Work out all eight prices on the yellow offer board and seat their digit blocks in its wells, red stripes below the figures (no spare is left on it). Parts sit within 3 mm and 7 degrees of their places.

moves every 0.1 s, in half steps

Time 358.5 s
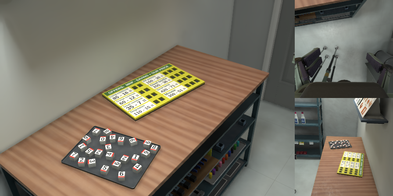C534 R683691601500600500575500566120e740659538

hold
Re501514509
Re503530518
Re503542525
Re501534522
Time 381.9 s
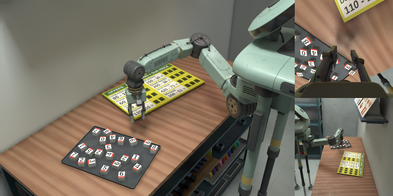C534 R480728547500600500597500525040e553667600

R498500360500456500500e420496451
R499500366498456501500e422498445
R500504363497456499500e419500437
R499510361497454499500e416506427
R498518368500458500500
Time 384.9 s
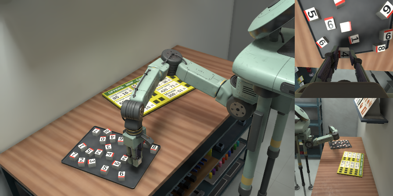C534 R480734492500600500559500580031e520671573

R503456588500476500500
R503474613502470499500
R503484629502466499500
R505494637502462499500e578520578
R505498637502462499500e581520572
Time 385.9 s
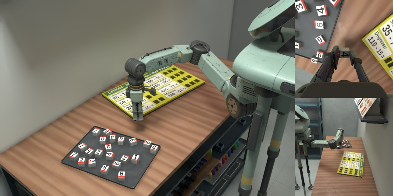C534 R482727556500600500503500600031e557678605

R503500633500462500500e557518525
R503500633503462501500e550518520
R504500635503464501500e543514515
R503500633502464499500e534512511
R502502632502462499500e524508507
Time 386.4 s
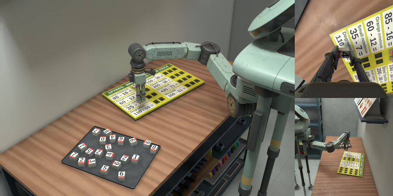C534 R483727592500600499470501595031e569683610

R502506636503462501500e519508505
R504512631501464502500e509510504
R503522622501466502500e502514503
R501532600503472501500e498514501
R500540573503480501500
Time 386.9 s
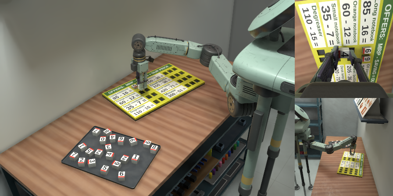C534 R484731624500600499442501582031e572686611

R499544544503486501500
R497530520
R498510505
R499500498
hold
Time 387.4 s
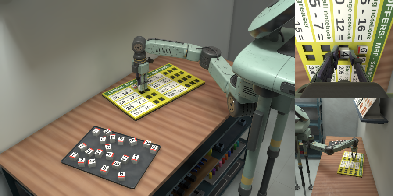C534 R484737630500600500437500578031e571689612

hold
hold
R499502498
R499506498
R499510498
R500512500
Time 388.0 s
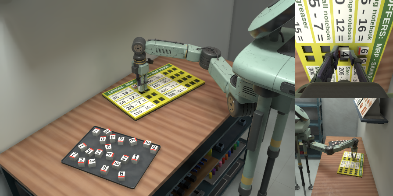C534 R484739630500600500437500578031e571690612

R500512500
R500512500
R500512500
R500512500
R500512500
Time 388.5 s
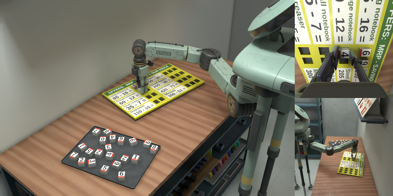C534 R484742630500600500437500578031e572692612

R500512500
R500508500
R500504500
hold
hold
R500500500500500500510
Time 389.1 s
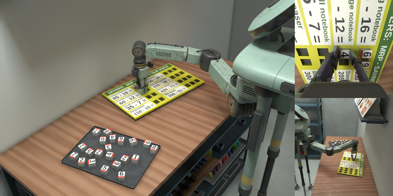C534 R484744630500600500437500578031e572693612

R500500500500500500509
hold
hold
R500492500
R500476500
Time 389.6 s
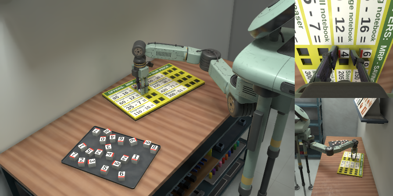C534 R484742630500600500437500578040e572692612

R497458495500496500500e492472498
R490446483500490500500e488466495
R481448462500478500500e483472494
R470458437500464500500e475478491
R458470416500452500500e464484488
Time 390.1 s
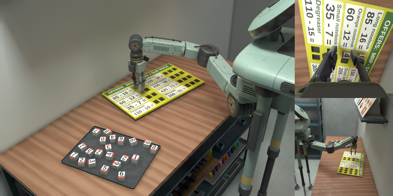C534 R479730620500600500423500564040e568686610

R450482397500444500500e453492485
R449492391500440500500e449496482
R447496388500438500500e444498478
R445498389500436500500e437498473
R444500387500436500500e432502469
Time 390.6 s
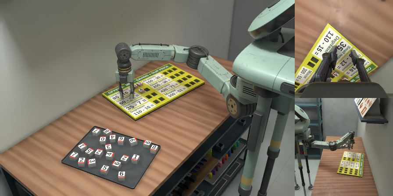C534 R465728591500600501401500512040e554684605

R447500388500438500500e433504466
R448500389498438501500e433504462
R444504387498436501500e428498453
R445510389500438500500e427502447
R449516396500442500500e434508447
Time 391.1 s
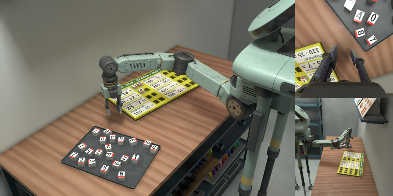C534 R452729565500600500408500462040e536684594

R455528406498446501500e441514451
R464538426498458501500
R476546449500472500500
R488538475501486502500
R495520491499494503500
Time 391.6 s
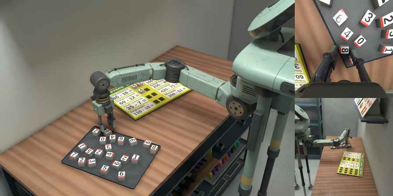C534 R444739547500600501425500433040e525689584

hold
hold
hold
R500508500
R500520500
R500526500
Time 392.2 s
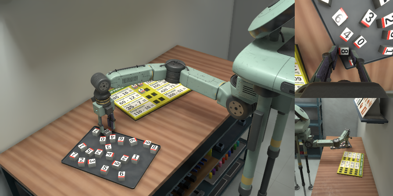C534 R444741547499600500426499433040e525691585

R501522502
R501516502
R500510500500500500485
hold
hold
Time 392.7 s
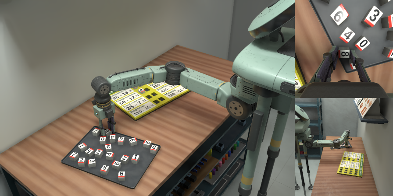C534 R444745548500600500426500433037e526693585

R500500500
hold
hold
R500496500500500500493
R500480500500500500504e499482498
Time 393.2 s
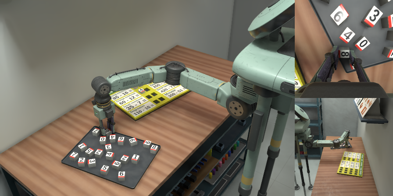C534 R444745547500600500426500433031e526693585

R501460502
R507442512500506500500
R516434528499514498500
R530442554499528498500
R542458580500542500500e553476546
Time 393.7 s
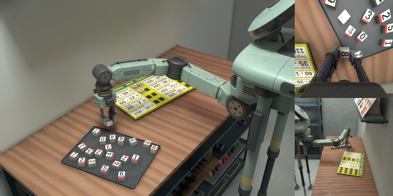C534 R446732551500600500421500438031e529686588

R554472602500554500500e571482559
R562482616499560498500e579492559
R565492622499564498500e581498556
R564500620501564497500e579500548
R565500622502564499500e578496541
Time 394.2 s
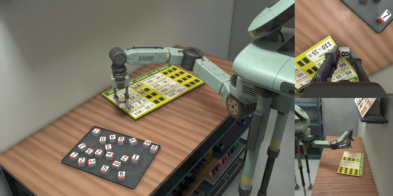C534 R463727583500600500400500492031e549684603

R563500618500562500500e572502535
R563500618500562500500e574500530
R564502620500564500500e566500525
R563506623502564499500e564502520
R560512617501560497500e556506515
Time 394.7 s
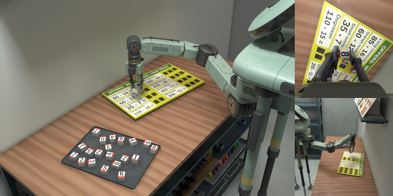C534 R479727614499600500412500547031e568684610

R558522609501556497500e550508511
R549532592500548500500e542512509
R534542566500536500500
R521542538502522499500
R510530517
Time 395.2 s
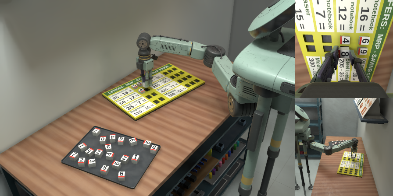C534 R491736635500600499436501577031e577688613

hold
hold
hold
R500500500
R500504500
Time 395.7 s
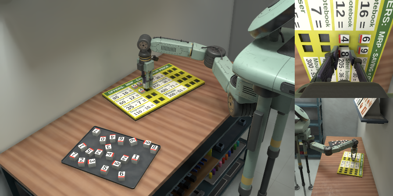C534 R491737636500600500437500578031e577689613

R500508500
R500512500
R500512500
R500512500
R500512500
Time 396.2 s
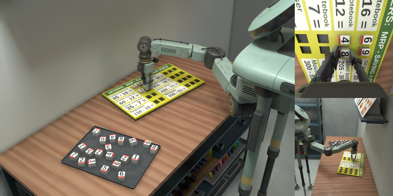C534 R491740636500600500437500578031e577691613

R500512500
R500512500
R500512500
R500512500
hold
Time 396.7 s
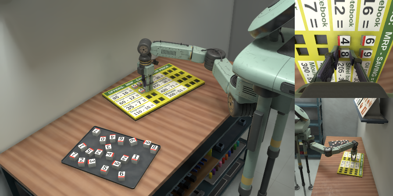C534 R491743636500600500437500578031e578692613

R500502500
hold
hold
R500502500500500500510
R500502500500500500509
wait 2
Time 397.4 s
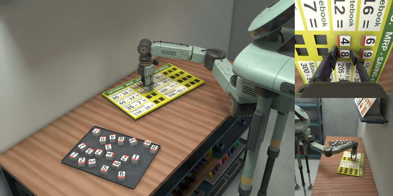C534 R491744636500600500437500578040e578693613

hold
hold
R500490500
R500474500
R496458493500502500500
R490446483500504500500e491466496
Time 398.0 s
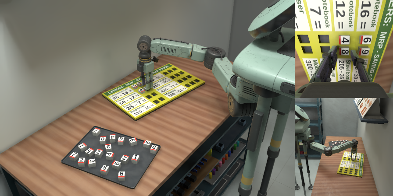C534 R491738635500600500438500578040e577691613

R479448462500506500500
R467458436500510500500
R453472412500514500500
R445482396500516500500e452486488
R440490383500516500500e446486484
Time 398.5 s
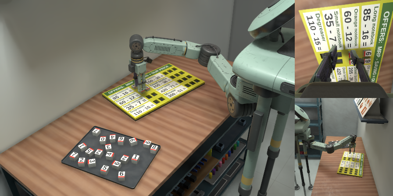C534 R480729615500600501447499585040e570685611

R439496381500518500500e439492481
R439500381498518501500e437496478
R440500387498518501500e433498473
R440500383498518501500e427496467
R440500383498518501500e426492461
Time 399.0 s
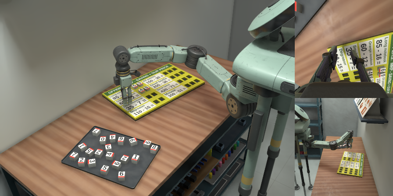C534 R464729583500600500461500592040e552683604

R439502385500518500500e425494455
R439500385500518500500e421496448
R440500383498518501500e420496442
R440500384498518501500e427498438
R440498384498518501500e424496428
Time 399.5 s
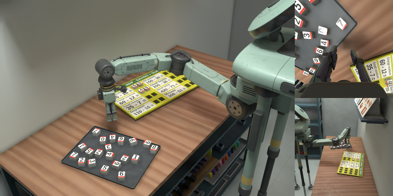C534 R447729553500600500477500597040e532682590

R439500381500518500500e424492416
R439500385501516502500
R438500384501516502500
R439504385499518503500
R439510383499518503500e442502388
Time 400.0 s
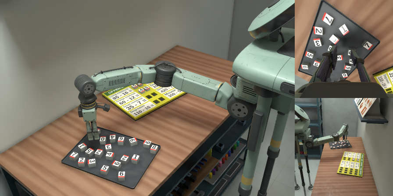C534 R433729525500600500491500600040e512681564

R444518391501516502500e452502385
R447526401501514502500e461510384
R458538425499512503500
R472546449498508501500
R485540476
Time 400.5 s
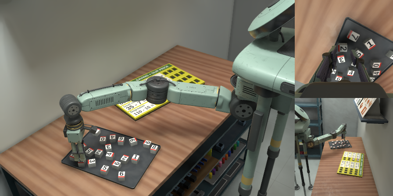C534 R421738501501600500504500600040e503685538

R493522492501502502500
hold
hold
hold
hold
R498510501
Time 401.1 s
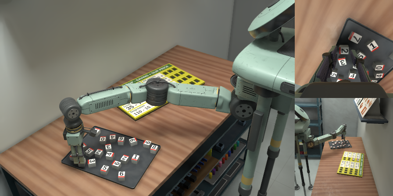C534 R420739501500600500505500600040e503686536

R498520501
R500526500
R501522502
R500516500
R500510500500500500485
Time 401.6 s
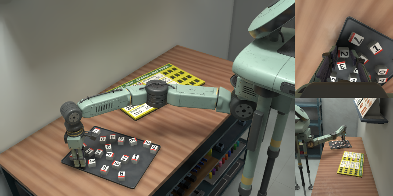C534 R420744501500600500505500600040e503689537

hold
hold
hold
hold
hold
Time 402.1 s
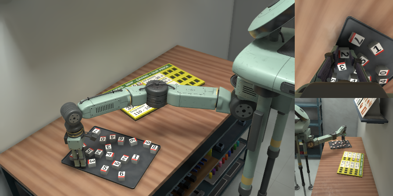C534 R420745501500600500505500600031e503689537

R500498500500500500493
R500482500500500500504
R501460502
R508440510500498500500
R516434525500496500500e511462533
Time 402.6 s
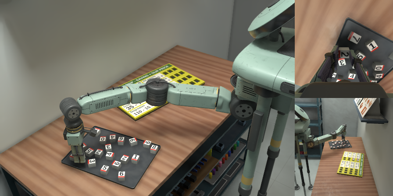C534 R421738501500600500504500600031e503686538

R531442552500492500500e521464571
R546458575499488498500e529476598
R560472595499484498500e545486622
R566482607499480498500e553494624
R570492614499478498500e562498621
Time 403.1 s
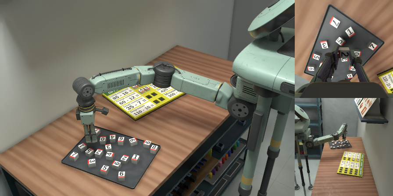C534 R431728518499600500494499600031e512680564

R569498613499480498500e566500607
R570502614501480497500e574502601
R572502613501480497500e575506591
R571502612499480498500e581506583
R569502613499480498500e586506576
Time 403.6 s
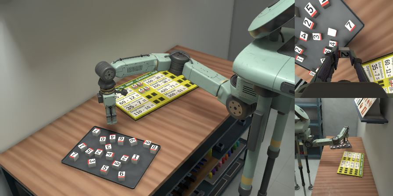C534 R452727551499600500474500597031e532681590

R569500613499480498500e585506567
R568500611501480497500e585508558
R570500614501480497500e586512553
R570500614500480500500e588512547
R569500613500480500500e589508540
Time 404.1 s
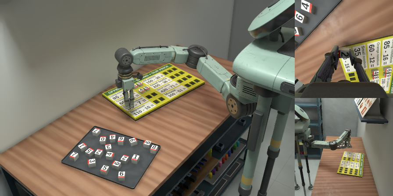C534 R470727580499600500457500590031e555683606

R571502612502480499500e586504532
R569506613502480499500e581508526
R568512611502482499500e576514522
R561522599499484498500e566516516
R554532585500484500500
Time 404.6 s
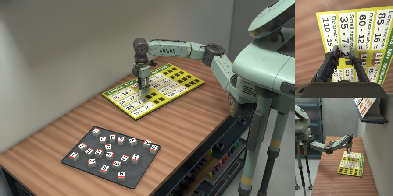C534 R488730609500600500442500582031e577686612

R538540561502488499500
R524542539502494499500
R509530516
hold
R500500500
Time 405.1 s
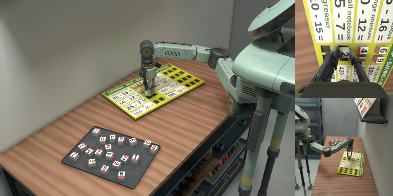C534 R494738618500600500438500578031e583691614

hold
hold
R499504498500498500500
R499508498
R499512498
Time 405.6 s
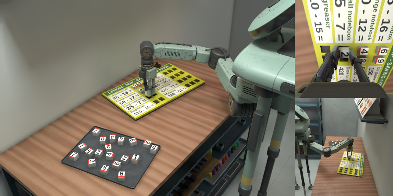C534 R494738618500600500437500578031e583692614

R500512500
R500512500
R500512500
R500512500
R500512500
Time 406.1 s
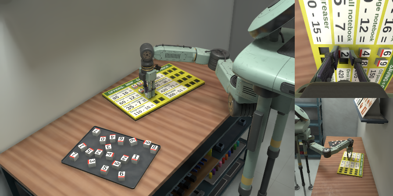C534 R493742618500600500437500578031e583693614

R501512502
R500510500
R500506500
hold
hold
R500502500500500500510
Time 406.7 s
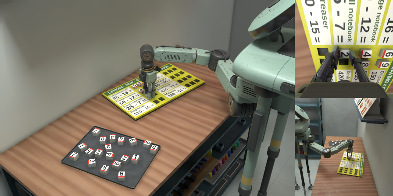C534 R494743618500600500437500578031e583695614

R500502500500500500509
hold
hold
R500490500
R500474500e497478499
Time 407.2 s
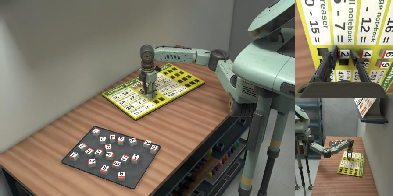C534 R494744618500600500437500578040e583695614

R501458493500502500500
R502446478500506500500
R502448453500514500500
R501456424500524500500e496470497
R505472397500532500500e502448495
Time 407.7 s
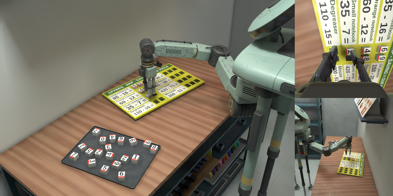C534 R494731609500600500445499583040e583687613

R505482374500538500500e493446492
R507492364497540499500e482464492
R507498364497540499500e470476491
R506500362497542499500e460478490
R507500359497544499500e448476485
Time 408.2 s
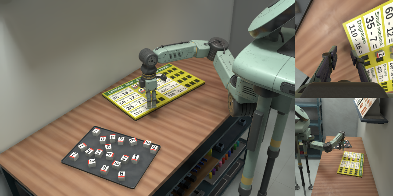C534 R495729574500600501478499597040e577677611

R505500360498542501500e441472480
R507502359498542501500e430482477
R507504359497542499500e418488472
R505508360497542499500e410482461
R504516367498540501500e413476454
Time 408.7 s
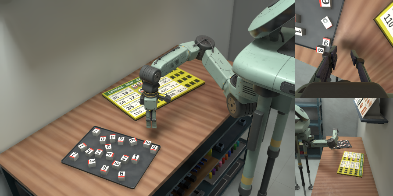C534 R497729538500600501516499599040e558671604

R504528383498536501500e420486455
R504538409497528499500e431496458
R504546436497518499500e450506471
R500538468498510501500e473510485
R499520487e492506498
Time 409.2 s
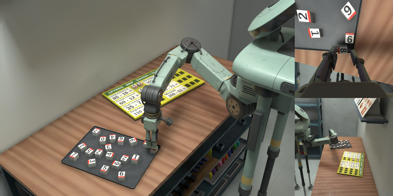C534 R498739517500600501537499593040e542669595

hold
hold
hold
R500510500
R500520500
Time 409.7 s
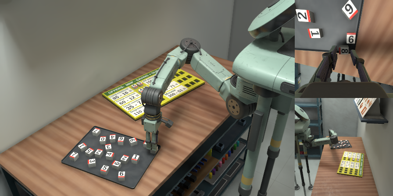C534 R498740516500600500538500593040e542670595

R500524500
R500522500
R500516500
R500510500500500500485
hold
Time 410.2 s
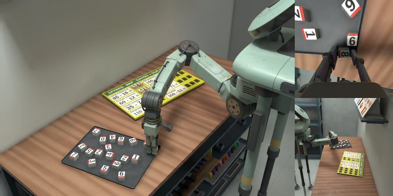C534 R498745516500600500538500593039e541673595

hold
R500500500
hold
hold
R500498500500500500493
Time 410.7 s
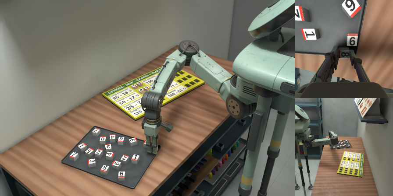C534 R498745516500600500538500593031e541673595

R500480500500500500504
R499460503
R501442513500498500500
R500436530500492500500e535472513
R502442558500484500500
